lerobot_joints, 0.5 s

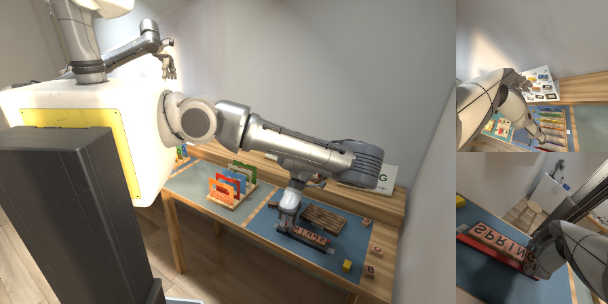R joints -9 75 -25 112 94 -89 -126, 244 -511 34, -5 -1 -100, -84 54 3, 28, tips 15 26 134, 26 69 136, 7 71 136, -11 47 60. L joints 85 40 -51 104 60 -102 72, 688 56 523, 0 0 -100, -100 0 0, 104, tips 9 10 133, 25 -112 135, 6 -113 135, -11 -113 131. Torso joints 840. Base. Camera -435 -365 701, 88 11 -45, 11 -99 -3
{"right_j1.pos": -9.0, "right_j2.pos": 75.2, "right_j3.pos": -25.0, "right_j4.pos": 111.6, "right_j5.pos": 93.7, "right_j6.pos": -89.1, "right_j7.pos": -126.3, "right_grip.pos": 27, "right_thumb_x.pos": 14.6, "right_thumb_y.pos": 26.4, "right_thumb_z.pos": 134.0, "right_index_x.pos": 26.4, "right_index_y.pos": 69.5, "right_index_z.pos": 136.2, "right_middle_x.pos": 7.0, "right_middle_y.pos": 70.8, "right_middle_z.pos": 135.8, "right_ring_x.pos": -10.8, "right_ring_y.pos": 47.1, "right_ring_z.pos": 60.3, "left_j1.pos": 85.0, "left_j2.pos": 39.6, "left_j3.pos": -50.7, "left_j4.pos": 103.6, "left_j5.pos": 59.8, "left_j6.pos": -101.8, "left_j7.pos": 71.6, "left_grip.pos": 100, "left_thumb_x.pos": 8.8, "left_thumb_y.pos": 9.9, "left_thumb_z.pos": 133.1, "left_index_x.pos": 24.9, "left_index_y.pos": -112.5, "left_index_z.pos": 134.8, "left_middle_x.pos": 6.5, "left_middle_y.pos": -112.5, "left_middle_z.pos": 135.3, "left_ring_x.pos": -11.4, "left_ring_y.pos": -113.3, "left_ring_z.pos": 131.3, "t1.pos": 840.3, "forward.pos": 0.0, "left.pos": 0.0, "turn_left.pos": 0.0}

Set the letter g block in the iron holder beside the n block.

{"right_j1.pos": -9.0, "right_j2.pos": 75.3, "right_j3.pos": -24.9, "right_j4.pos": 111.6, "right_j5.pos": 93.9, "right_j6.pos": -89.2, "right_j7.pos": -126.4, "right_grip.pos": 36, "right_thumb_x.pos": 13.9, "right_thumb_y.pos": 20.0, "right_thumb_z.pos": 134.0, "right_index_x.pos": 25.5, "right_index_y.pos": 76.3, "right_index_z.pos": 135.4, "right_middle_x.pos": 7.0, "right_middle_y.pos": 76.8, "right_middle_z.pos": 135.1, "right_ring_x.pos": -10.8, "right_ring_y.pos": 46.6, "right_ring_z.pos": 61.8, "left_j1.pos": 85.0, "left_j2.pos": 39.6, "left_j3.pos": -50.7, "left_j4.pos": 103.6, "left_j5.pos": 59.8, "left_j6.pos": -101.8, "left_j7.pos": 71.7, "left_grip.pos": 100, "left_thumb_x.pos": 8.8, "left_thumb_y.pos": 9.9, "left_thumb_z.pos": 133.1, "left_index_x.pos": 24.9, "left_index_y.pos": -112.5, "left_index_z.pos": 134.8, "left_middle_x.pos": 6.5, "left_middle_y.pos": -112.5, "left_middle_z.pos": 135.3, "left_ring_x.pos": -11.4, "left_ring_y.pos": -113.3, "left_ring_z.pos": 131.3, "t1.pos": 840.2, "forward.pos": 0.0, "left.pos": 0.0, "turn_left.pos": 0.0}
